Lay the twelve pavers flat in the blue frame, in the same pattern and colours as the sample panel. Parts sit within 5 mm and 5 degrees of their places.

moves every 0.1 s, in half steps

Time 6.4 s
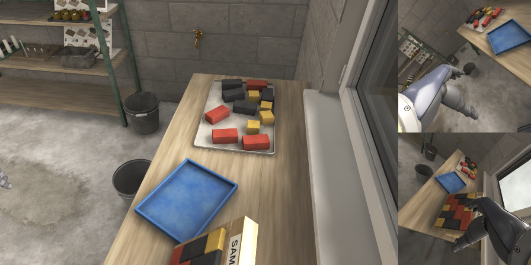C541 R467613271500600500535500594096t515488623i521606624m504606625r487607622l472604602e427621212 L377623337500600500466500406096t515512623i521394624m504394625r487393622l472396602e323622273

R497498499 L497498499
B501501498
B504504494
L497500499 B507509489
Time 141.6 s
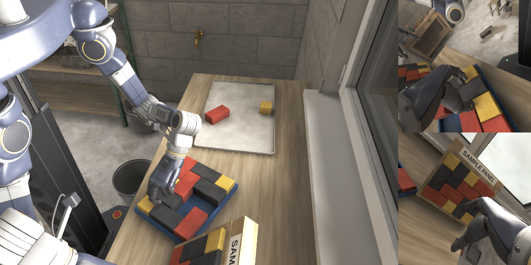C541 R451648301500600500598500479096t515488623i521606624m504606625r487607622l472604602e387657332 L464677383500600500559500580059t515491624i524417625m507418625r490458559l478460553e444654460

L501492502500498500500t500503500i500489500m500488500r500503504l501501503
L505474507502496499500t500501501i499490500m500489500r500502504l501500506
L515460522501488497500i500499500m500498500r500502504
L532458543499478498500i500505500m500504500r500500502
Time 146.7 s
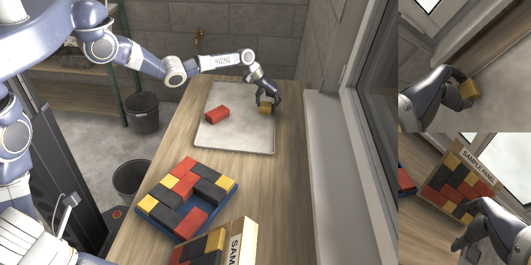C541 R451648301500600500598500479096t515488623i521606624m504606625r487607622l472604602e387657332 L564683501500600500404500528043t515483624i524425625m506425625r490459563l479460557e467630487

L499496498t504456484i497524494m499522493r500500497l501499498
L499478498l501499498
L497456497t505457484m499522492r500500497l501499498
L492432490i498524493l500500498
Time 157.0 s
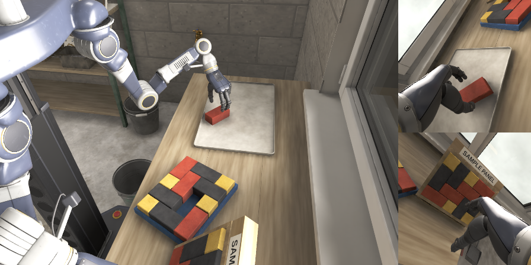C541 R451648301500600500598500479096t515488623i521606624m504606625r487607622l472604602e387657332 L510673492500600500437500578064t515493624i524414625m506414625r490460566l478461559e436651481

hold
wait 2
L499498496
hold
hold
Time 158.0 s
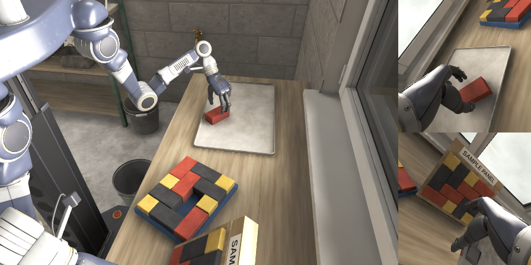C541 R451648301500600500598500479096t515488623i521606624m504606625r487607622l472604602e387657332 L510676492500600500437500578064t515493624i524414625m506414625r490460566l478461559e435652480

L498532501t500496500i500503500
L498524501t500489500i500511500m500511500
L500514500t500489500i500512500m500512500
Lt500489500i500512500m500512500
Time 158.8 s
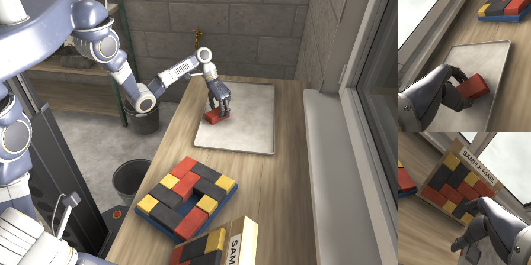C541 R451648301500600500598500479096t515488623i521606624m504606625r487607622l472604602e387657332 L510682492500600500437500578044t515482624i524423625m506423625r490460564l479461558e434653479

Lt504458484i498524494m499523492r500500497
L499496498l501500498
L499480498t504458484r500500497l500500498e500496511
L499458498r500500497l500500498
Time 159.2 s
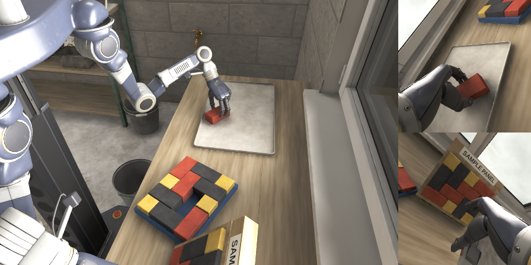C541 R451648301500600500598500479096t515488623i521606624m504606625r487607622l472604602e387657331 L510679491500600500437500578043t515481624i524424625m506424625r490460560l479460555e434653480

L494432491
L491420473500498500500r500499497l500499498
L486434443500496500500
L479456416500494500500
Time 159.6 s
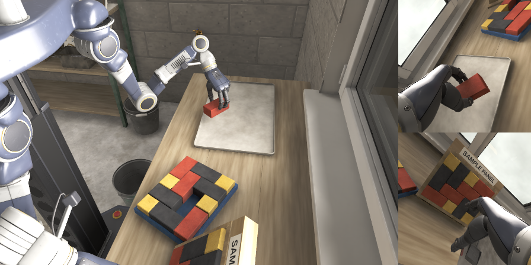C541 R451648301500600500598500479096t515488623i521606624m504606625r487607622l472604602e387657331 L509666485500600500436500577043t515481624i524424625m506424625r490459558l478459553e435652480

L473476401500494500500r500499499l500499498
L474486398500494500500
L474492398498492501500
L474496398498492501500r499499499
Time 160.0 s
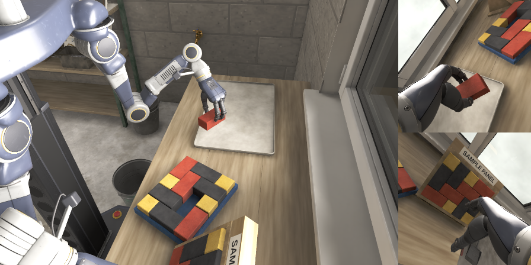C541 R451648301500600500598500479096t515488623i521606624m504606625r487607622l472604602e387657331 L503663460499600500431500573043t515481624i524424625m506424625r490458557l478458551e430657469

L472498399500494500500
L474498398500494500500
L475498400500494500500
L473496401498494501500
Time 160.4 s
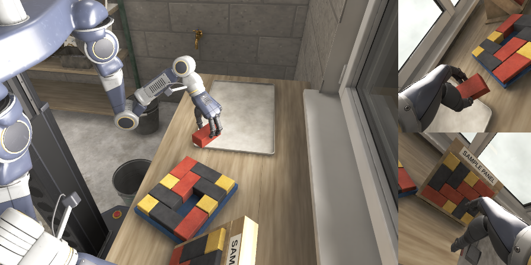C541 R451648301500600500598500479096t515488623i521606624m504606625r487607622l472604602e387657331 L497663437499600501428499569043t515481624i524424625m506424625r490458556l478458551e423659460

L473496401497494499500
L475498400499494498500
L474498398500494500500
L474496398500494500500
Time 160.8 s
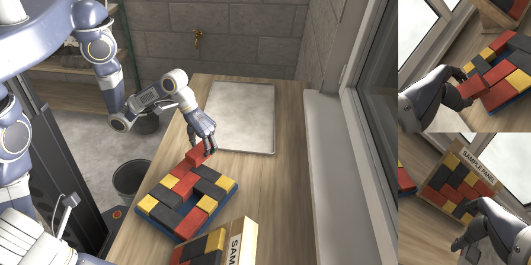C541 R451648301500600500598500479096t515488623i521606624m504606625r487607622l472604602e387657331 L492663414499600500425499566043t515481624i524424625m506424625r490458556l478458551e419660458

L475496400500494500500
L474498403498494501500e546494512
L474498403498492501500e561492508
L474500405500492500500e572488497
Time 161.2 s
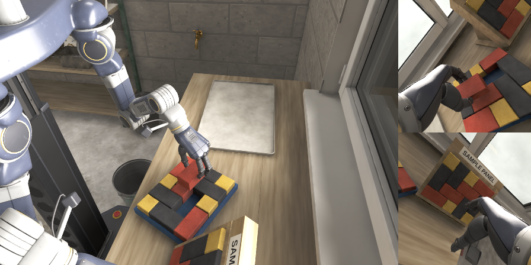C541 R451648301500600500598500479096t515488623i521606624m504606625r487607622l472604602e387657332 L487664394499600500422499563043t515481624i524424625m506424625r490458556l478458551e429658459

L477504412500494500500e566488486
L482508430497494499500e546488481
L486514456
L494516479498498501500
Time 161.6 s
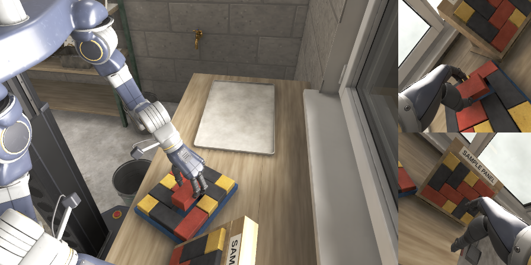C541 R451648301500600500598500479096t515488623i521606624m504606625r487607622l472604602e387657332 L483667377499600500420499560043t515481624i524424625m506424625r490458556l478458551e440656456

L495510493
hold
hold
hold
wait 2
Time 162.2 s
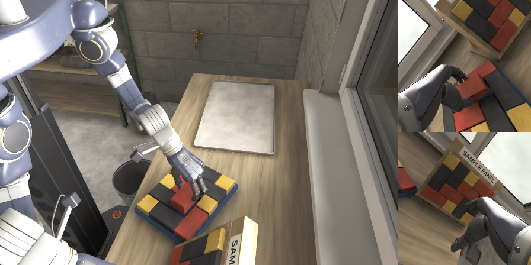C541 R451648301500600500598500479096t515488623i521606624m504606625r487607622l472604602e387657332 L483668377499600500420499559043t515481624i524424625m506424625r490458556l478458551e439656456

L500496504
hold
hold
hold
L498502501
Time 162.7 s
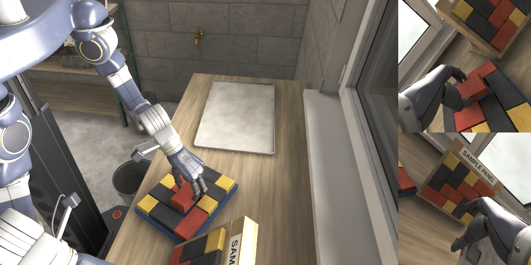C541 R451648301500600500598500479096t515488623i521606624m504606625r487607622l472604602e387657332 L483668377499600500420499559043t515481624i524424625m506424625r490458556l478458551e439656456

L498510501
L499514503
L497518503
L496520502498500501500
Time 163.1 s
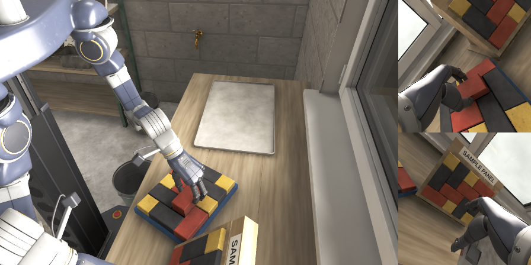C541 R451648301500600500598500479096t515488623i521606624m504606625r487607622l472604602e387657332 L483672377499600499420499560043t515481624i524424625m506424625r490458556l478458551e436657457

L499522503
L502522506i497524494m500521493r500499500
L503520507
L504514509
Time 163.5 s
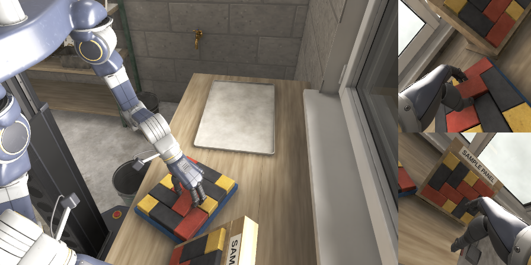C541 R451648301500600500598500479096t515488623i521606624m504606625r487607622l472604602e387657332 L482675376499600499420500560043t516482624i524424625m507424624r490457556l478458551e433658457

L504510509
L504510509
L504510509
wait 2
L504498509
L504484509
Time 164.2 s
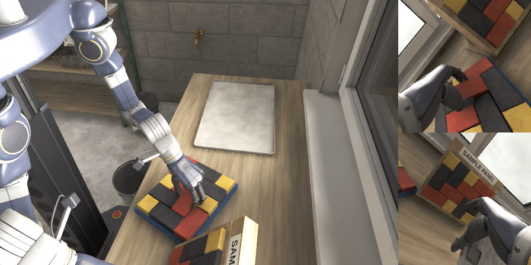C541 R451649301500600500598500479096t515488623i521606624m504606625r487607622l472604602e387657332 L482675376499600499420500560043t516482624i524424625m507424624r490457556l478458551e433658457

L504470509
L503460507
L500462504
L496470501
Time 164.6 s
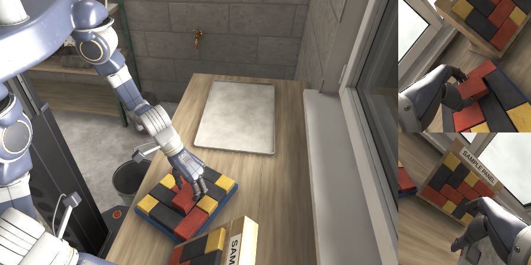C541 R451648301500600500598500479096t515488623i521606624m504606625r487607622l472604602e387657332 L483668377499600499419499559043t515481624i524424625m507424625r490457556l478458551e438657456

L496482501
hold
hold
hold
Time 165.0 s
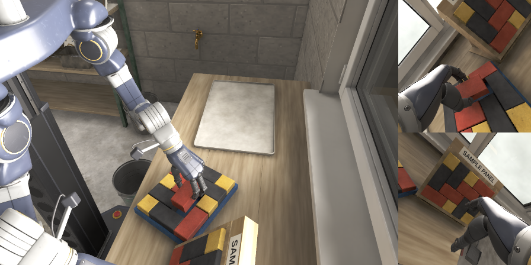C541 R451648301500600500598500479096t515488623i521606624m504606625r487607622l472604602e387657332 L483666377498600499420499559043t515481624i524424625m507424625r490457556l478458551e440656456

L501496504495500504500
L501496504490500506500
L500496506485500510500
L501498508482500514500
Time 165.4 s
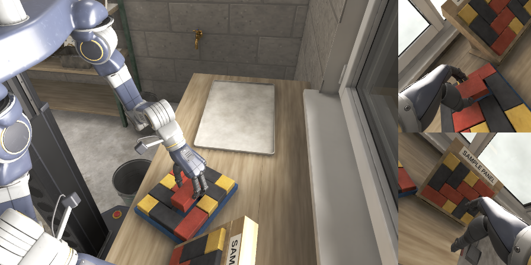C541 R451648301500600500598500479096t515488623i521606624m504606625r487607622l472604602e387657332 L483666377493599492420499559043t515481624i524424625m507424625r490457556l478458551e437657457

L503500507479500513500
L502504506481500512500
L502508504486500508500
L500512504493500505500
